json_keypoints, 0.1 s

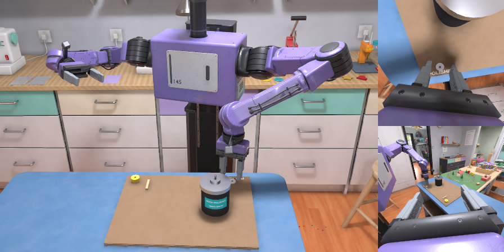R 322 -320 294, 39 91 -12, 91 -37 18, 94. L 385 223 49, 5 -1 -100, -8 -100 0, 45. Camera 1386 466 773, -82 -32 -47, -35 94 -3
{"right": {"points": [274.9, -429.0, 309.2, 270.1, -298.7, 283.9, 374.0, -340.6, 304.7]}, "left": {"points": [379.2, 223.5, 168.4, 382.3, 190.3, 48.6, 387.3, 254.9, 48.4]}}

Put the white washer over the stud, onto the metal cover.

{"right": {"points": [274.7, -429.1, 309.1, 270.1, -298.8, 283.8, 374.0, -340.9, 304.6]}, "left": {"points": [374.9, 224.9, 169.4, 373.0, 192.3, 49.5, 377.4, 257.0, 49.4]}}
